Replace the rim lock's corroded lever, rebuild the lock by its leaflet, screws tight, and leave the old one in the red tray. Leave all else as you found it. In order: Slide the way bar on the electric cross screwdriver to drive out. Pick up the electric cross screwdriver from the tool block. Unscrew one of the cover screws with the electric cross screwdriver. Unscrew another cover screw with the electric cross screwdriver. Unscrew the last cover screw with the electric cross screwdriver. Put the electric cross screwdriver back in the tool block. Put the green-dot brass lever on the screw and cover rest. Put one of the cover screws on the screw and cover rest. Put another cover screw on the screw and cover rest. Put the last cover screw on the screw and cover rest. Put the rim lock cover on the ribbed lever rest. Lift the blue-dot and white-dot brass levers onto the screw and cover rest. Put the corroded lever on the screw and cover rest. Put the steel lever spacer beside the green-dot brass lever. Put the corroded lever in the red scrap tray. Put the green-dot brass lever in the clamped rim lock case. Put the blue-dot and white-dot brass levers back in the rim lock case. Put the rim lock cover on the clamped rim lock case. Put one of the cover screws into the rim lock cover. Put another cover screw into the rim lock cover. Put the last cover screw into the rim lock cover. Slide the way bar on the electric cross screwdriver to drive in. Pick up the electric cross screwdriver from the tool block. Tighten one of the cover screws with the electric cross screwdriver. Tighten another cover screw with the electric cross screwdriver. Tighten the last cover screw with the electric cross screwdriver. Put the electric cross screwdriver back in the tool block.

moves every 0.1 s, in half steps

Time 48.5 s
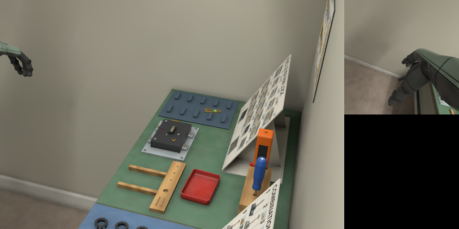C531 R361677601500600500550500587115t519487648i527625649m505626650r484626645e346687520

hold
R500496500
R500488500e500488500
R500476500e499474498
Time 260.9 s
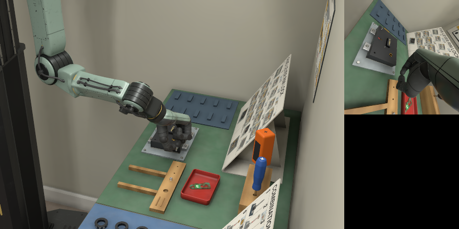C531 R510708550523596482567497574000t522544629i525566631m508554576r486551567e409654580

R508496602
R508498602
R506500598
R505504588
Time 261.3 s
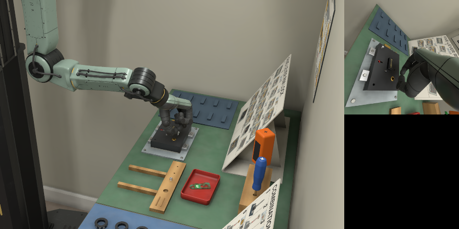C531 R511707569523596482567498574000t522544629i525566631m508554576r486551567e401654584

R505516552
R502526517
R501520502
hold
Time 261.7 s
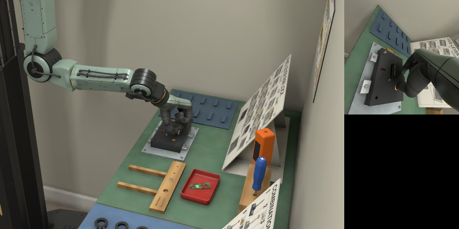C531 R512711576523596483567497574000t522544629i525566631m508554576r486551567e399654584

hold
R500500500
hold
hold
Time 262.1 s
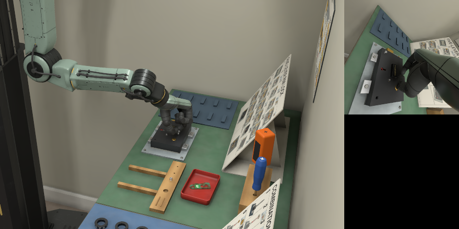C531 R512711576524596483567497574000t522544629i525566631m508554576r486551567e399654584

R501502497
R503504496
R502506499
R500506500
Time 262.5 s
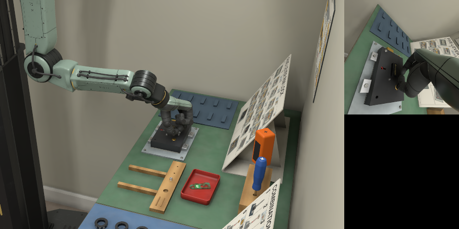C531 R512712576524596483567497574000t522544629i525566631m508554576r486551567e399654584

hold
R500502500
R498502501
hold
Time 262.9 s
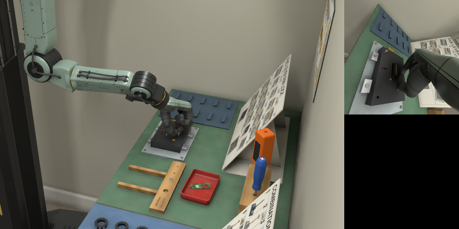C531 R512713576524596483567497574000t522544629i525566631m508554576r486551567e399654584

hold
R501500497
hold
R502502499
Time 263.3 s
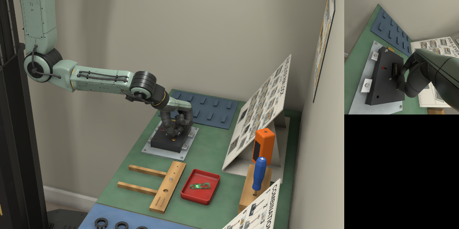C531 R512713575524596483567497574000t522544629i525566631m508554576r486551567e399654584

hold
R498502501t500505498
Rt500503499i501495497
R500500500t500502499i501496497m500500502r500500502
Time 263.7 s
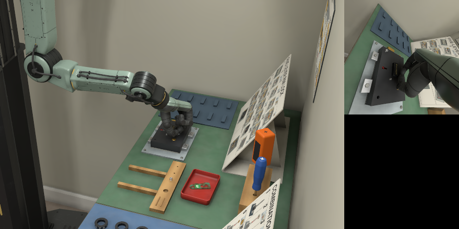C531 R512713576524596483567497574000t522544629i525566631m508554576r486551568e399654584

Ri501496498m500500503r500499503
Rm500500503
Rm500500503r500499502
hold
R500502500t500502499i500497498
Rt500501500i500499500m500500499
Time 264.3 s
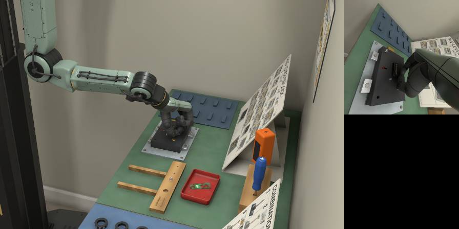C531 R512713576524596483567497574000t522544629i525566631m508553580r486550571e399654584

Rt500499500i500501500r500500499
hold
Ri500502500
Rt500498500
Rt500496500i499505500m500500502r500500502
Rt500495500i499506500m500499506r500499505
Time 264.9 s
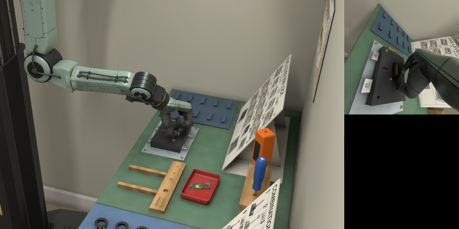C531 R512713576524596483567497574001t522541629i525569631m508553580r486550571e399654584

Rt500497500m500500507r500499506
Rt500499500m500500503r500499506
Rm500500503
Rr500500503
Rt500501500m500500503
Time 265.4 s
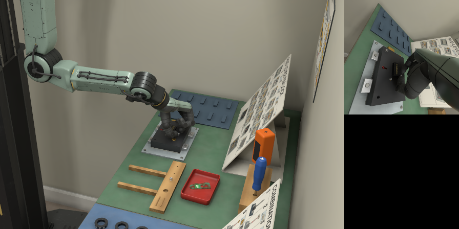C531 R512713576524596483567497574005t522538629i524574631m508553587r487548578e400654584

Rm500500502
hold
R500498500
R498490501
R498480496
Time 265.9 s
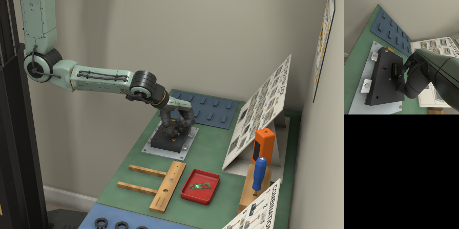C531 R512712576524596483567497574005t522539629i524574631m508552589r486549580e399654584

R497472477
R495472451t500499500
R492484425
R491498405
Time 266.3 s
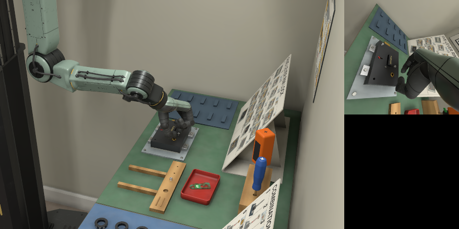C531 R510707563524596483567496574005t522539629i524574631m508552589r486549580e402654584

R491504396
R488506396
R488504396
R488504396
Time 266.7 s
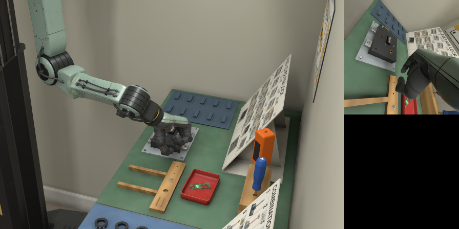C531 R508708543524596484567495574005t522538629i524574631m508552589r486549580e410654579

R489506397
R490508404
R493518431
R497528463
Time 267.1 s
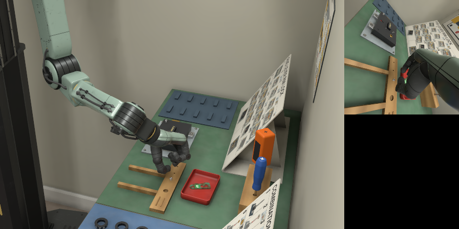C531 R506710523524596484567496574005t522538629i524574631m508552589r486549580e417653570

R498520488
hold
R500500500
hold
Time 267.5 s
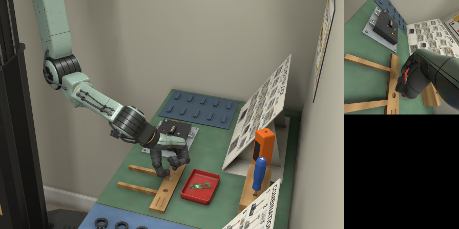C531 R506713522524596483567496574005t522538629i524574631m508552589r486549580e418653569

hold
hold
R501516502498500501500
R501530502
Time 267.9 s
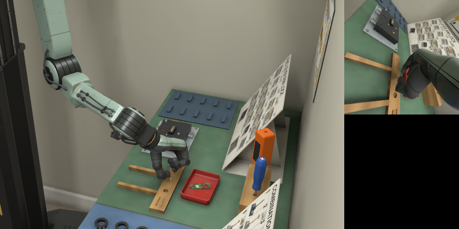C531 R506715522523596483567497574005t522538629i524574631m508552589r486549580e418653569

R500528500
R500520500
R498512501
hold
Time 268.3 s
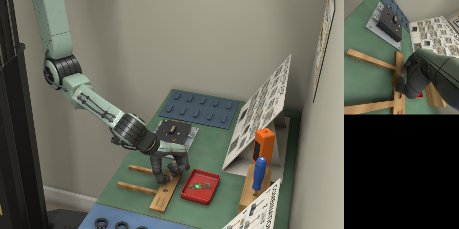C531 R506719522523596482567497574005t522538629i524574631m508552589r486549580e418653569

hold
Rt500502500i500497500
Rt500505500i500494500
Rt500505500i501494500
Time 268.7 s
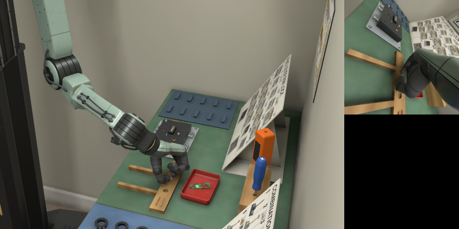C531 R506719522523596482567497574000t522542629i524569631m508552589r486549580e418653569

Rt500504500i501494500
Rt500503500i501494500
Rt500503499i500495499
Rt500500499i500498498
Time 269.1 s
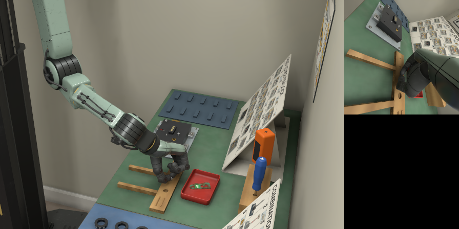C531 R506719522523596482567497574000t522543629i525566632m508552589r486549580e418653569

Rt501503497i501496496m500500498r500500497
Rt501505497i501495496m500500496r500500496
Rt501505498i501496498
Rt500503499i500497499m500500496r500500497
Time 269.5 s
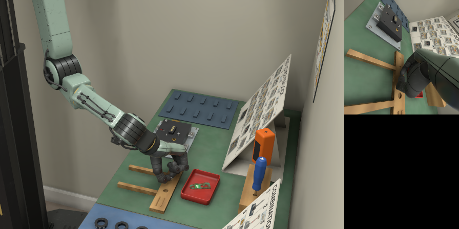C531 R506719522523596482567497574000t522543629i525565631m508553585r487549576e418653569

Rm500500496r500500497
Rm500500496r500500497
R502498499r500501498
R500492500
